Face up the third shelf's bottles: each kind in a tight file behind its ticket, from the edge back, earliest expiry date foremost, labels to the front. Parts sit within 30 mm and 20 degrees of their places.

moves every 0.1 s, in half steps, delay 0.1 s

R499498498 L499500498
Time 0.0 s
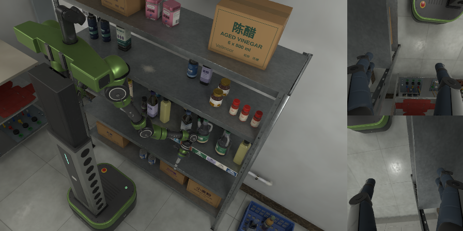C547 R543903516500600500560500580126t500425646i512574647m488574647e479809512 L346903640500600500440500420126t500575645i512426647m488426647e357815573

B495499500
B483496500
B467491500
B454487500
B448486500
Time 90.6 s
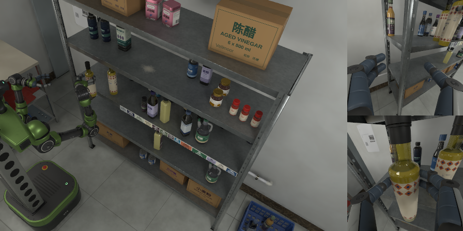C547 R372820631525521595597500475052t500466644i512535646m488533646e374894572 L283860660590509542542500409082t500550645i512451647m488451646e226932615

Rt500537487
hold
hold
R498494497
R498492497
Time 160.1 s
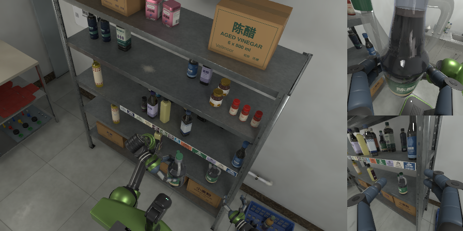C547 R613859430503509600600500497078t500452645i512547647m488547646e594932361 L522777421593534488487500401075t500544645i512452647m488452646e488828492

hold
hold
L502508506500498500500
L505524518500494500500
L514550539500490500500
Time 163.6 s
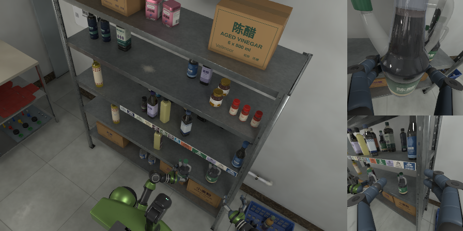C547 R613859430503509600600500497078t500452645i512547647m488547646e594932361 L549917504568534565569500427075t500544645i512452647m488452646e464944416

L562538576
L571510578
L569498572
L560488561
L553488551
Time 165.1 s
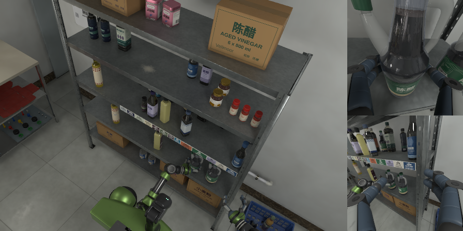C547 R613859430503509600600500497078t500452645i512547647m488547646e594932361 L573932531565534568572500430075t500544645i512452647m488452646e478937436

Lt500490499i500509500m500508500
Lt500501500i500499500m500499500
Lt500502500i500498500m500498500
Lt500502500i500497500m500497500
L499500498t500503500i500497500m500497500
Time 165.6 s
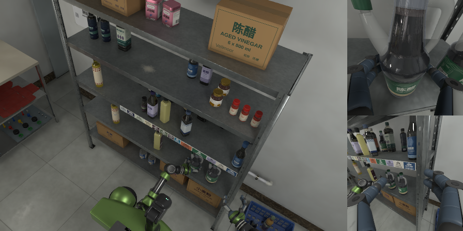C547 R613859430503508600600500497078t500452645i512547647m488547646e594932361 L573932531566534568572500430081t500547645i512449646m488449646e478937436

Lt500514500i500489500m500489500
Lt500518500i500487500m500488500
Lt500512500i500492500m500492500
Lt500504500i500499500m500499500
Lm500502500
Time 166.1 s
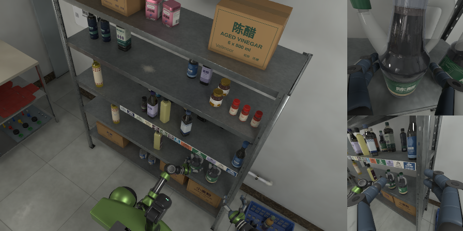C547 R613859430503509600600500497078t500452645i512547647m488547646e594932361 L573932531566534568572500430109t500563645i512437647m488437647e478937436

Lt500498501i500502500
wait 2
R491494511500502500500t500498501i500502500m500502500 L493498493
R479486526502506499500 L485498484
R460476553502514499500 L471498471
R444468575503520501500 L459498460
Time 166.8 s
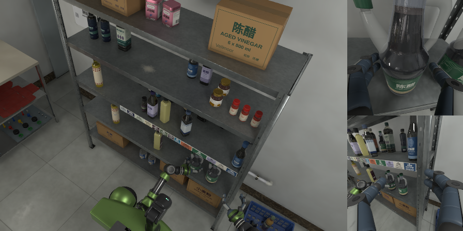C547 R611858434507508599600500493082t500450646i512549647m488549646e594932363 L571932529565534568572500430105t500561646i512439647m488439647e477938434

R432460593504524499500 L447498449
R426456602504524499500 L440498441
R424454606504526499500 L434498436
R422454607504526499500 L434496433497500499500
R423454608504526499500 L444496444
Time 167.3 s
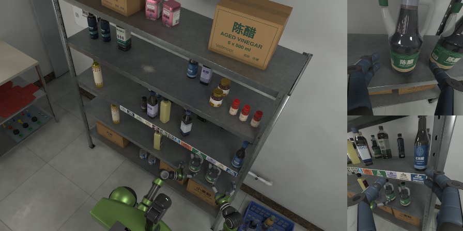C547 R597849455525506597597500475082t500450646i512549647m488549646e586929382 L559932517565534568572500430105t500561646i512439647m488439647e468942422

R423454608505526497500 L459498455
R423454608505526497500 L475498476
R423454608503528498500
R423454608504528499500
R425456607504526499500
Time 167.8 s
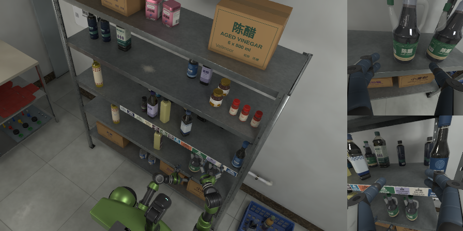C547 R583840476541503591591500459082t500450646i512549647m488549646e572924399 L553932512565534567572499430105t500561646i512439647m488439647e464943416

R427458608503526498500
R437460608503524498500
R462466609502520496500
R493474610503514498500
R531484609502508499500
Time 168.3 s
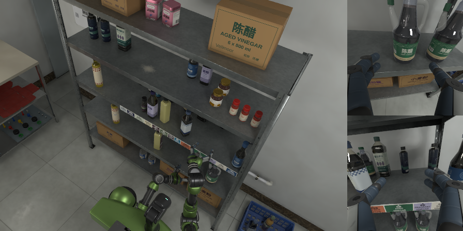C547 R571832499556501583583500444082t500450646i512549647m488549646e554914414 L553932512566534567572499430105t500561646i512439647m488439647e464943416

R560492609
R577498610
R583500611
R584500610
R583500608
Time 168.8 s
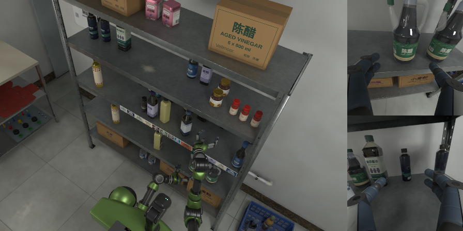C547 R583831523559500581581500441082t500450646i512549647m488549646e558905421 L553932512566535567572499430105t500561646i512439647m488439647e464943416

R581500605
R577500598
R562500576
R544500552
R528500527
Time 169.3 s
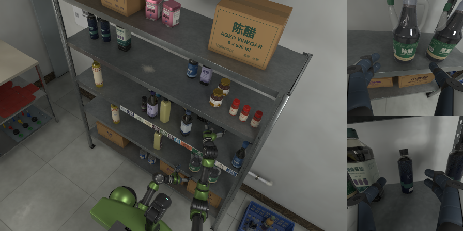C547 R599831545559500581581500441082t500450646i512549647m488549646e568891428 L553932512566535567572499430105t500561646i512439647m488439647e464943416

L501498497
R507500503
R502500499
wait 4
R502498496
R504498495 L502498499
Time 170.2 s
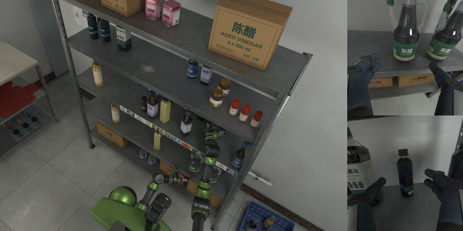C547 R601831546558500581581500442082t500450646i512549647m488549646e569889429 L553932512566534567572499430105t500561646i512439647m488439647e464943416

hold
hold
hold
R505500504
R510500512
R522498526500502500500
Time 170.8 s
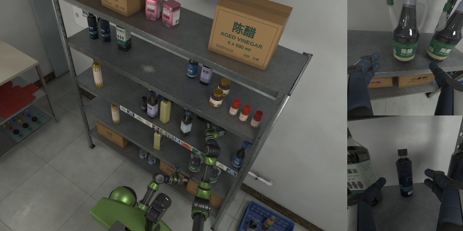C547 R601831546558500581581500442082t500450646i512549647m488549646e569889429 L554932512566534567572499430105t500561646i512439647m488439647e464943416

R531496540
R536496548
R539498551
R535498546
R532498541
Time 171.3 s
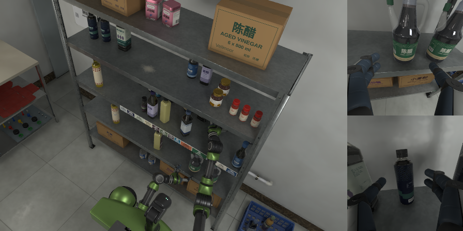C547 R608831556559500581581500441082t500450646i512549647m488549646e573879432 L554932512566535567572499430105t500561646i512439647m488439647e464943416

R528498535
R526498533
R524498530
R523498528
R516498521
